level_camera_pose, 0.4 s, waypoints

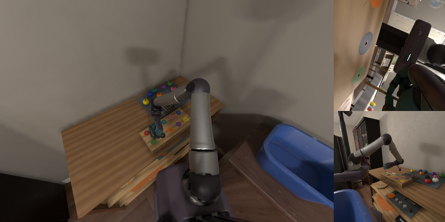R -100 641 314, -60 34 -73, 79 5 -62, 0, tips 18 39 106, 19 53 108, 7 44 68, -10 41 60, -22 41 54. Base. Head -8 50. Camera 760, 0 77 64, 100 0 0
R475660329440534427579505438000t500500500i500500500m500500500r500500500l500500500 B500500500 E500500

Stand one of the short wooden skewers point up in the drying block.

R476663328440533428577503437000t500502499i500498499
